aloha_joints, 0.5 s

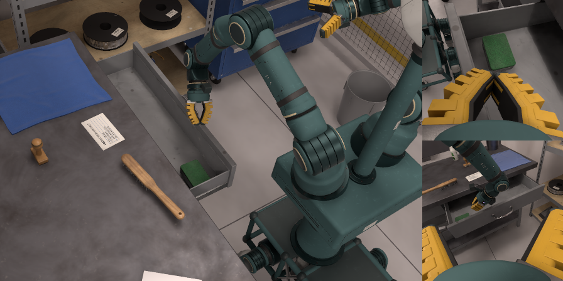R joints -5 -4 -7 138 75 48 49, 411 -74 448, 37 87 -32, 92 -39 2, 87. L joints -9 53 -23 98 156 -75 166, 437 286 150, -67 31 -67, 42 91 0, 0. Torso joints 118. Camera -467 1016 1483, 48 -42 -77, -55 -83 11
[-0.152, 0.933, -0.405, 1.705, 2.723, -1.307, 2.902, 0.00, -0.093, -0.071, -0.128, 2.414, 1.308, 0.831, 0.859, 1.00, 0.118]

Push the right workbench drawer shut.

[-0.294, 1.053, -0.332, 1.544, 2.583, -1.365, 2.797, 0.00, -0.092, -0.071, -0.128, 2.414, 1.308, 0.832, 0.858, 1.00, 0.118]
